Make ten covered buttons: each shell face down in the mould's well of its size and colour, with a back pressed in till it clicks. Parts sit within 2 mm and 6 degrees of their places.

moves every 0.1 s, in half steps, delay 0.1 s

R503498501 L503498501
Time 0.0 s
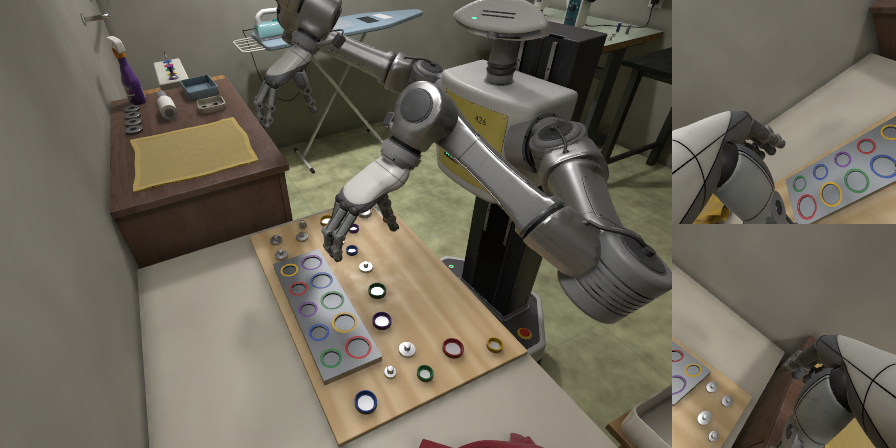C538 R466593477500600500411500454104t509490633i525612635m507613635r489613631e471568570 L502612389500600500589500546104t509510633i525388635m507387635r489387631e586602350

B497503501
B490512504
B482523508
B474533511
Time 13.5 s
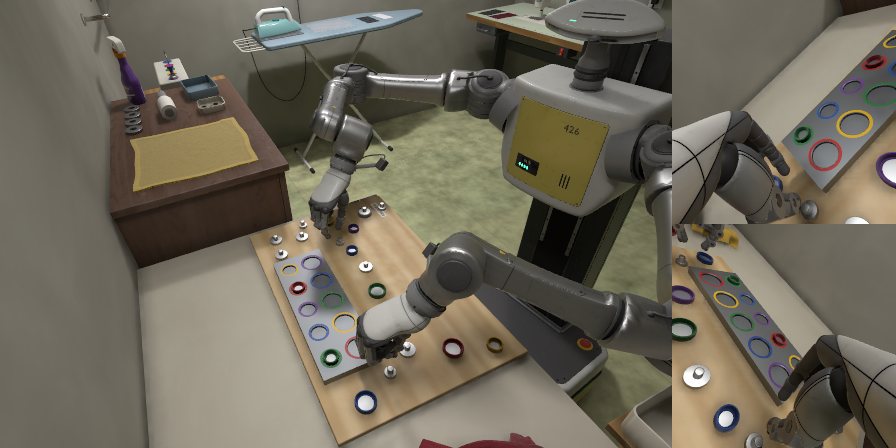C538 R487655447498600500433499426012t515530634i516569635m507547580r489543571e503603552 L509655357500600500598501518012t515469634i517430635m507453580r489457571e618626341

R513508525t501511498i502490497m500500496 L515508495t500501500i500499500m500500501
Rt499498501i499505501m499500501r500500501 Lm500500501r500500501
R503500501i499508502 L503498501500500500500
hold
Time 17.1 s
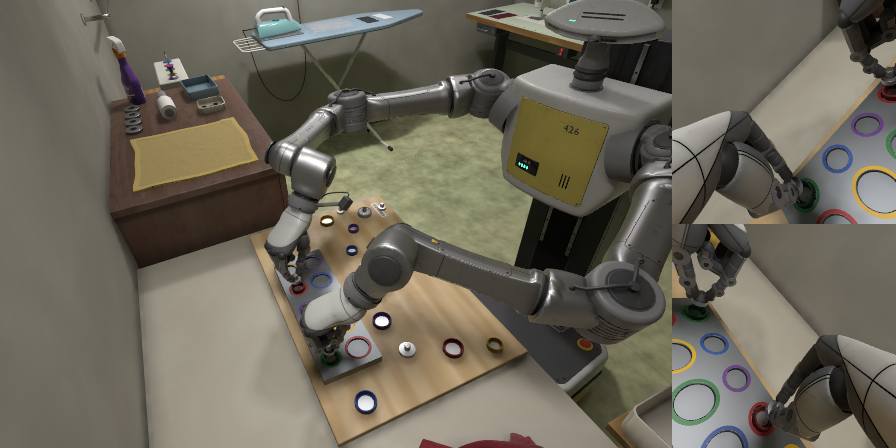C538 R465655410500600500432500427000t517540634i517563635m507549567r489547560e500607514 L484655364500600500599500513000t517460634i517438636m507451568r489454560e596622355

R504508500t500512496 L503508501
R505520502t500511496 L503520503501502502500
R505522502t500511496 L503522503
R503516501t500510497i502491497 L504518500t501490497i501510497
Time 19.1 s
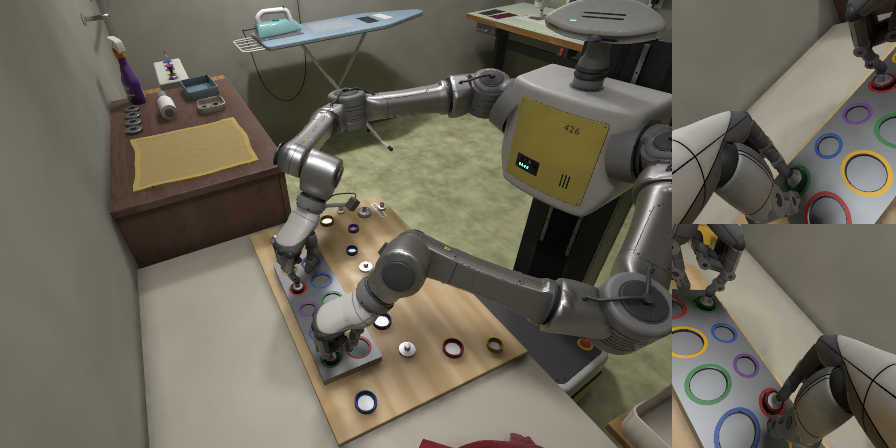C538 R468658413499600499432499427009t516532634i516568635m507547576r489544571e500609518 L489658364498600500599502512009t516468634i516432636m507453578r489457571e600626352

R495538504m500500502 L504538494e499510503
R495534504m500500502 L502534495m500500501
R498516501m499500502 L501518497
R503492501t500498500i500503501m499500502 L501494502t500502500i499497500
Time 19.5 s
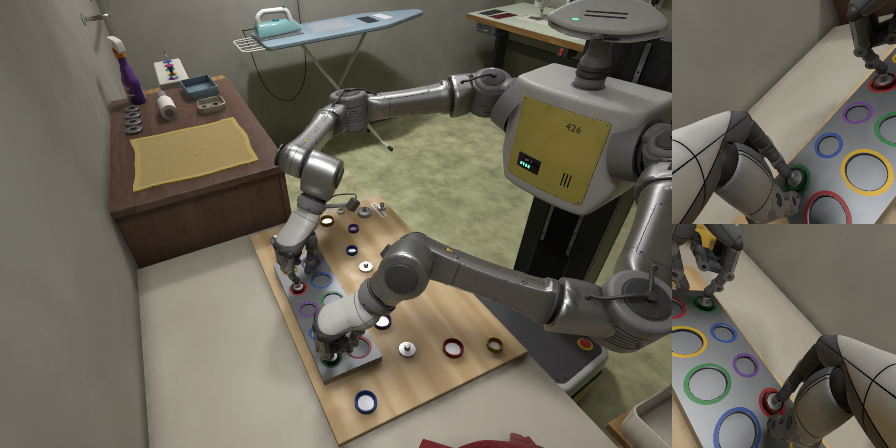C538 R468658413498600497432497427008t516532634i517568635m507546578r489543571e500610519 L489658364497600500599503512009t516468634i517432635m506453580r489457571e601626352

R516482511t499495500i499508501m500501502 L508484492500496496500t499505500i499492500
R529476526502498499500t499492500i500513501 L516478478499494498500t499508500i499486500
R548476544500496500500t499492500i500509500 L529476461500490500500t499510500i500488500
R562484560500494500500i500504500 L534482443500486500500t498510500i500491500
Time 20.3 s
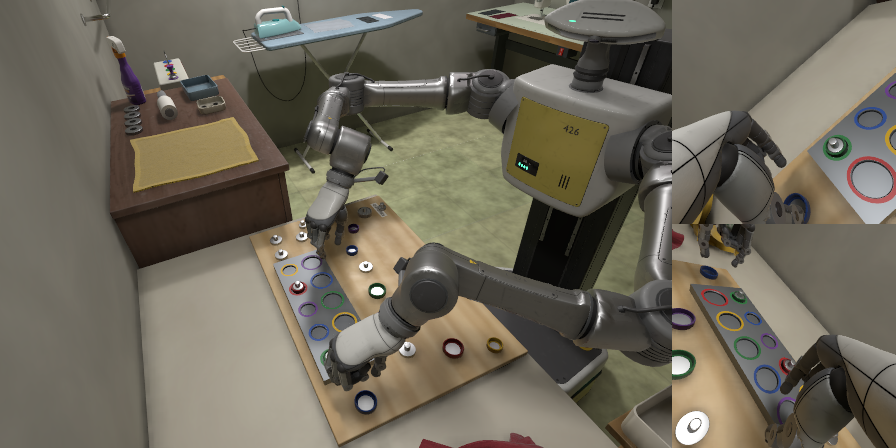C538 R487654431498600499436498423024t514523634i516579636m507547580r489543571e500604537 L498655346499600500596501526031t513482634i516417635m507453580r489457571e609624346

R551506552501494497500 L512506482500494500500
R538510538 L506502493
R522508521502498499500
hold
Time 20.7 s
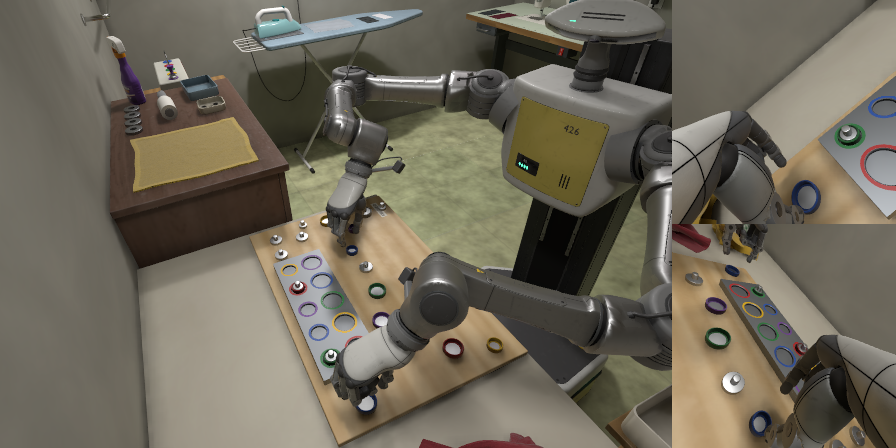C538 R497656441499600499438499421024t514523634i516579636m507547580r489543571e502603548 L499656343499600501596500530031t513482634i516417635m507453580r489457571e611625344

hold
hold
R503520501501500497500
R501538502
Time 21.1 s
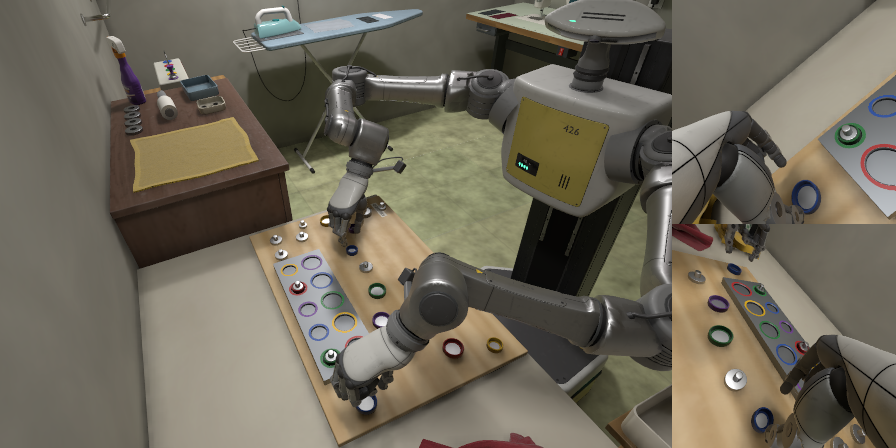C538 R497657441499600500439500421024t514523634i516579636m507547580r489543571e503603549 L499656343500600501596500530031t513482634i516417635m507453580r489457571e611625344

R501542502
R503534501t501504500i500497500
R503524501t501507500i500494500
R502514499i500494500
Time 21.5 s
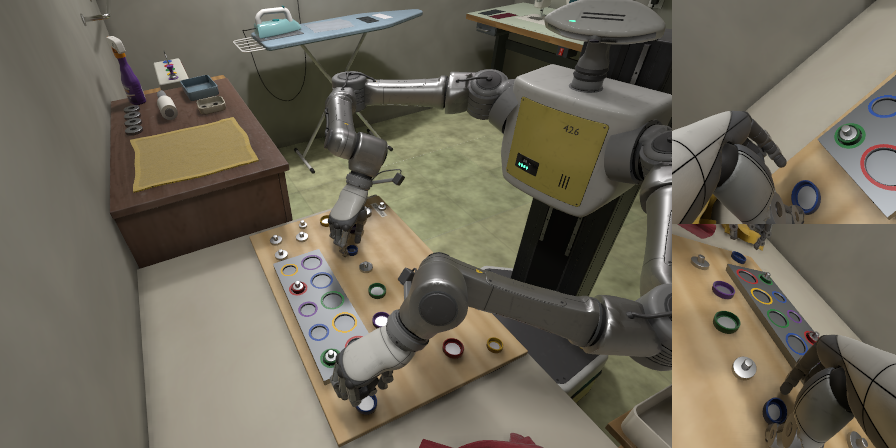C538 R497665442501600500439501421022t514525634i516578636m507547580r489543571e502608548 L499656343500600500596500530031t513482634i516417635m507453580r489457571e611625344

R502506499t501505500i500493500
Rt501505500i500493500
Rt500501499i500497499
Rt500505498i500494498m500500499r500500499
Rt501509497i502490497m500500496r500500497
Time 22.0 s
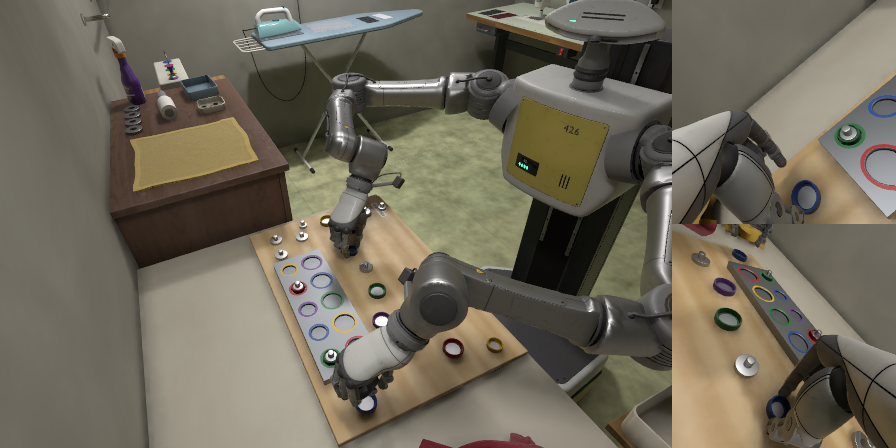C538 R497667442500600500439500421014t515529635i516572636m507547580r489543571e502609548 L499656343499600500596500530031t513482634i516417635m507453580r489457571e611625344

R503496501t501513497i502489497
R503482501t501512497r500500497
R501466497t501511497i501489497m500500497r500500497
R496454482t501511498m500500497r500500497
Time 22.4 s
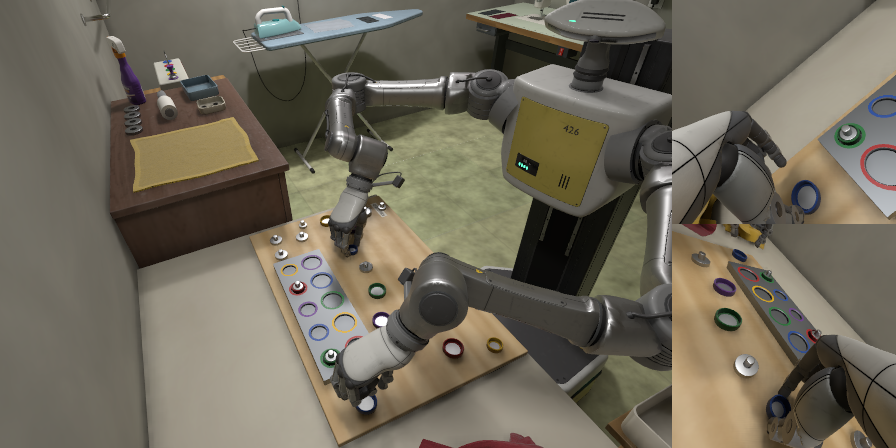C538 R497666442500600500439500421013t515530634i517571635m507547576r489543568e502608548 L499656343500600500596500530031t513482634i516417635m507453580r489457571e611625344

R491450460t501511498m500500497r500500497
R483458436t500511498m500500497r500501497
R476470415t501511497m500500497r500501497
R475484404t501511497m500500497r500501497
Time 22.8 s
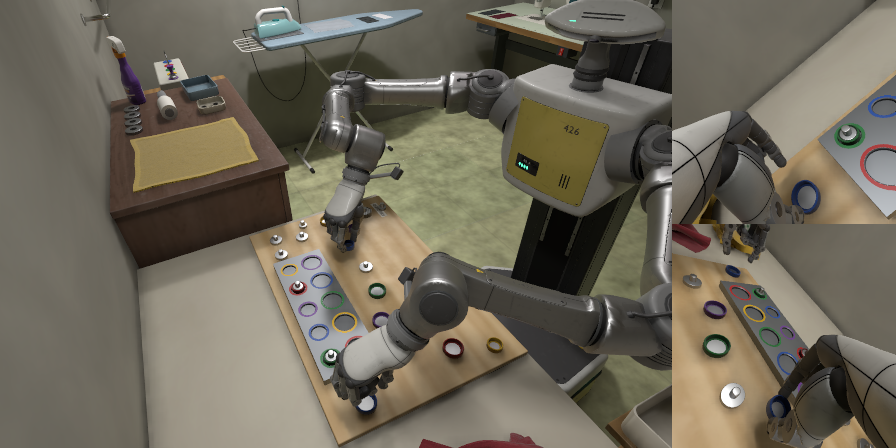C538 R494656433501600500439501421013t515530634i517571635m507548573r489544564e501605540 L499656343499600500596500530031t513482634i516417635m507453580r489457571e611625344

R474494400t501511497m500500497
R473498398t501511497m500500497r500501498
R473500398t501511497m500501498
R472500401t501511497r500502499
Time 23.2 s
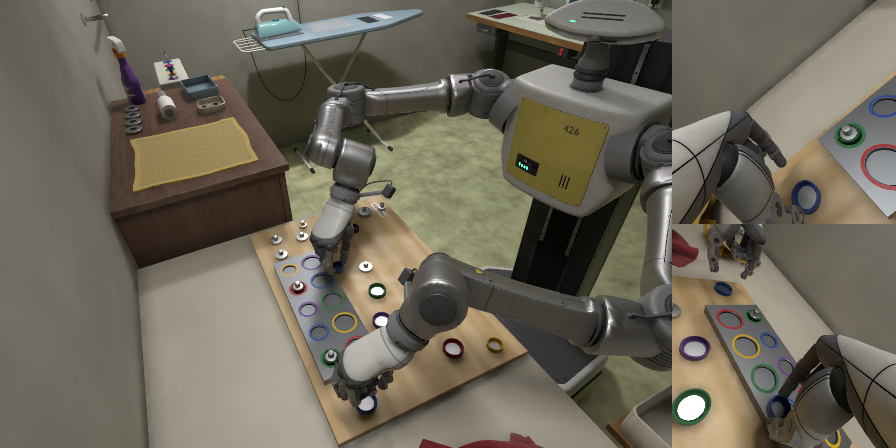C538 R488654412501600501439502421013t515530634i516571635m507548569r489545561e500606518 L499656343500600500596500530031t513482634i516417635m507453580r489457571e611625344

R472500401t501511497
R473498405t501511497
R476498415t500511497
R483502436t500511497
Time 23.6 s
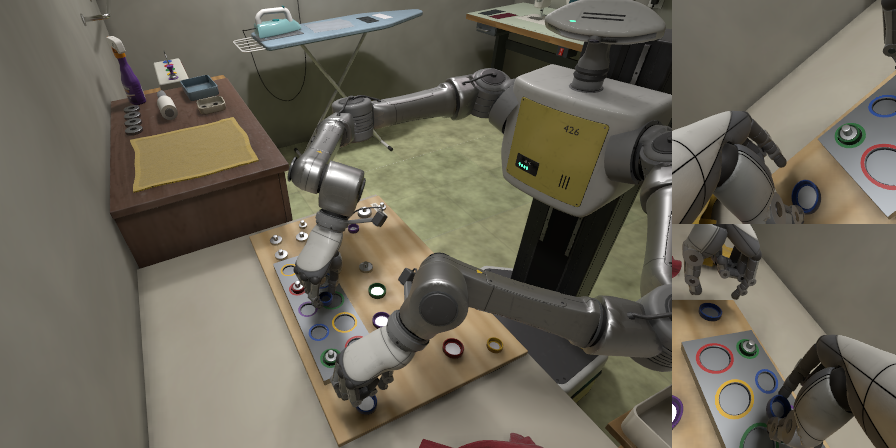C538 R482654390502600501439502421013t515530634i516571635m507548568r489547560e504606496 L499656342499600500596500530031t513482634i516417635m507453580r489457571e611625344

R487502455t500511497
R493502479t500511497
Rt500511498
Rt500511498
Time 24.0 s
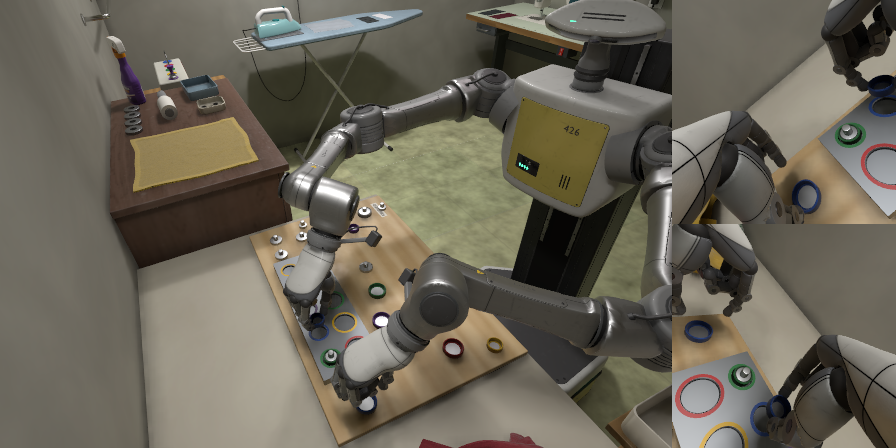C538 R478655379501600501439501421013t515530634i516571635m507548568r489547560e509607484 L500656342499600501596500530031t513482634i516417635m507453580r489457571e611625344

Rt500511497
Rt500511497
Rt500511497
Rt500511497
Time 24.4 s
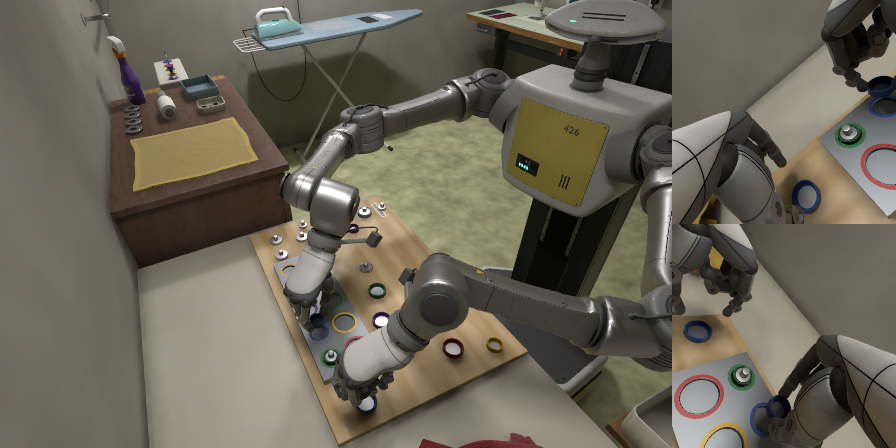C538 R478655379500600500439501421013t515530634i516571635m507548568r489547560e508607485 L500656342499600501596500530031t513482634i516417635m507453580r489457571e611625344

Rt500511497
Rt500511497
Rt500511497
Rt500511497
Rt500511497
R502506504t500511497 L502508504
R502522505498500501500t500511497 L501528506497500499500e495508504
R502532505t500511498 L501540506
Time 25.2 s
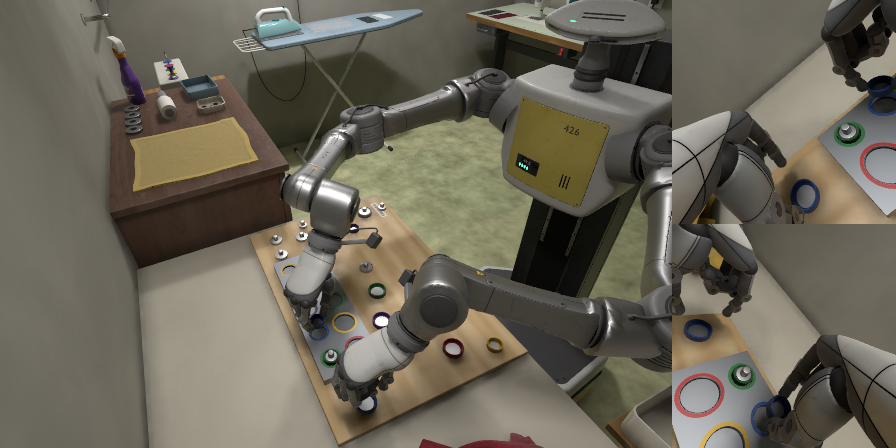C538 R478656379500600500439500421013t515530634i516571635m507548568r489547560e508607485 L500658343499600500596500529031t513482634i516417635m507453580r489457571e611625344

R502532505t500511498 L502538504
R503520503t500506499i501494499 L502530504t501496500i500503500
R503508501t500500499i500501500 L502518504t501494500i500504500
R501502502 L503508501i500504500
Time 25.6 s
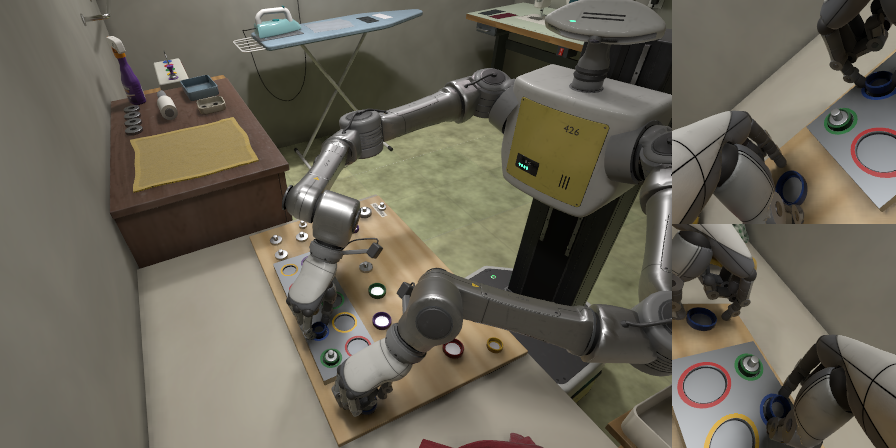C538 R479662379500600500439500421014t515530634i516571636m507548568r489547560e508611486 L499666343500600500596500529029t514480634i516418635m507453580r489457571e612629345

Rt500499500 Lt501496500i500504500
Rt500499500i500501500 L501498502t501497500i500504500
Rt500499500 Lt501497500i500504500
R502496504t499496500i500505500m500500501 Lt500501500i500501500
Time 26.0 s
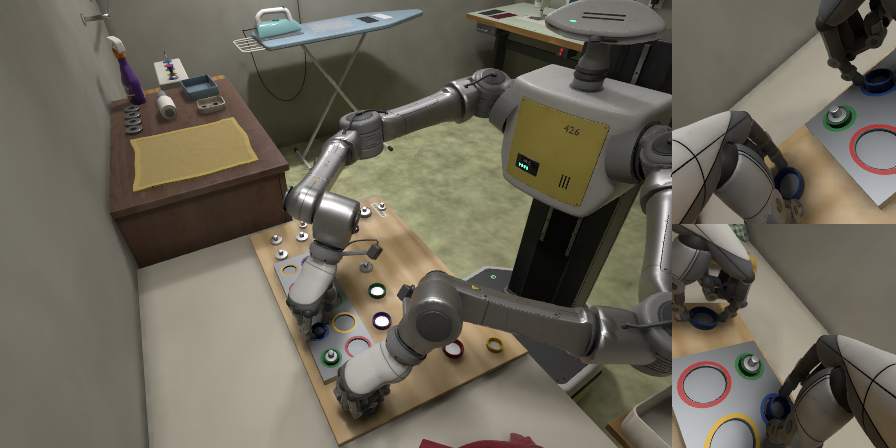C538 R478663379500600500439500421017t515528634i516573636m507549568r489547560e508611486 L499667343500600500596500529022t514476634i516422635m507453580r489457571e612629345

R502494504m500499506r500498505 Lt500496499i500504499m500500499
R502484504r500497507 L501488502t501492498i501508498m500500497r500500497
R503472501m499500506r500497507 L501474502t501489498i501510498m500500496
R498466510t501504501i500495500m499500508r500499507 L499460513500502500500t500490498r500500497
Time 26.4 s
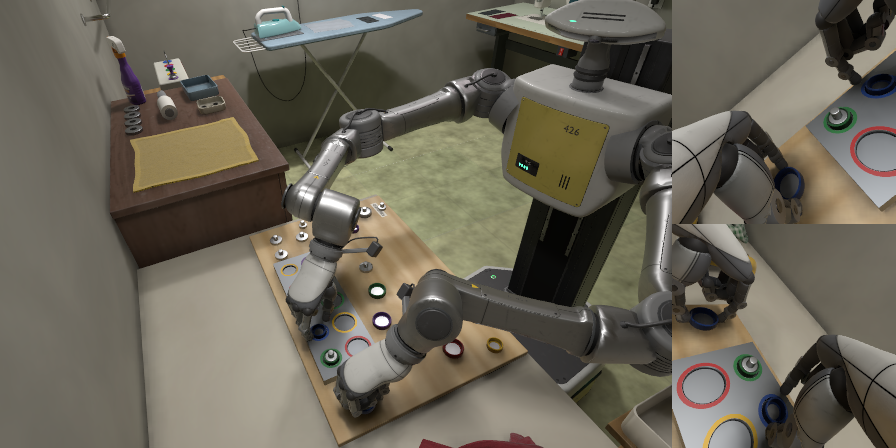C538 R478661379500600500439500421022t514524634i516578636m507547573r489544566e508610486 L499665343500600500596500530021t514475634i517423635m507453578r489457569e612629345

R492468527500502500500 L494450531500504500500t501489498i501510498m500500497r500500497
R482476547500506500500t501505500i500494500 L485452555500506500500t501490498m500500497r500500497
R473482567500508500500m500500501 L479462577499508498500t501490498m500500497r500500497
R467488580500508500500t501507498i501493498m500500499r500500499 L474476590500508500500t500490498m500500497r500499497
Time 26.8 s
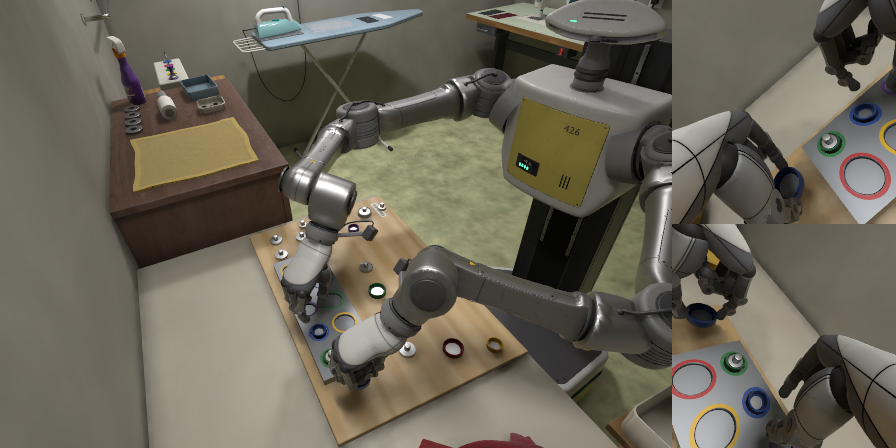C538 R475655386500600500436500423015t515529634i517572636m506547580r489544571e506607491 L497656351500600500597500526020t515474634i517423635m507453574r489457566e609625346

R465494585500510500500t500499500i500499500m500499500r500499500e480508570 L473490597500510500500t500490498m500500497r500499497
R464498588500510500500t500503499i500496499m500500499r500500499 L474496599500510500500t500490498m500500497r500499497
R464498588502510499500t500506499i500494499m500500497r500500497 L473498602500510500500t500490498m500500497
R464498586501510497500t501510498i501489497m500500496 L473498602500510500500t500490498m500499498r500499498e452496539
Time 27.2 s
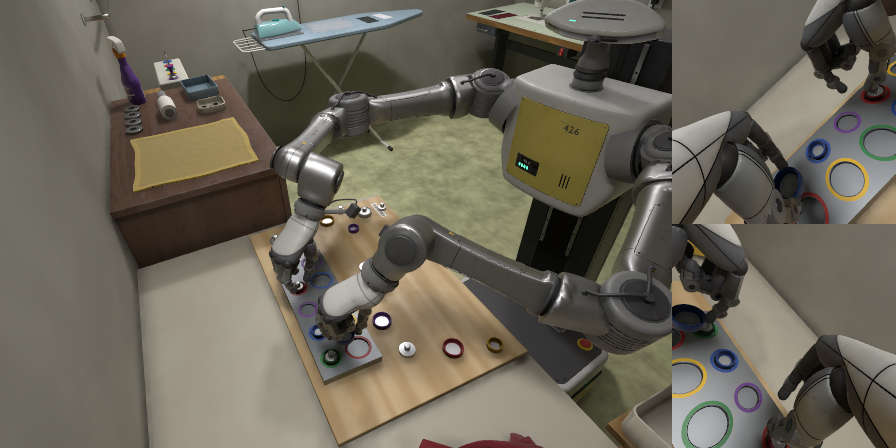C538 R467654405499600499431499428010t516532634i517569635m507547579r489543571e501607508 L491654372500600499598500519020t515474634i517423635m507453570r489455562e600625352

R465498585499510498500t499497501i499502501m500500501r500500501 L474498599502510499500t500490498m500499498
R465498585500510500500t499494502i499507502r500500503 L475498596502510499500t500490498m500499499r500498499
R465498585502510499500 L474498599501512502500t500490498m500499499
R466500583502510499500 L475498596501510502500t500490498
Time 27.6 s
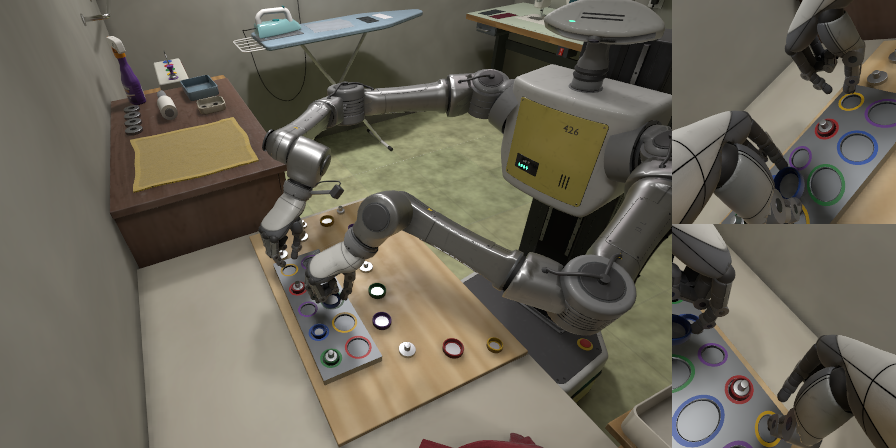C538 R459654424500600499426499433009t515532634i517568635m507547579r489543571e500606524 L485654395501600500599499511021t515474634i517423635m507452568r489454560e590624360

R468500577500510500500m500500501 L476498589500510500500t500490498
R475504563500508500500 L480498574500508500500t500490498
R482508547502506499500 L487500556501506502500t500490498
R490508526 L494500531t500490498
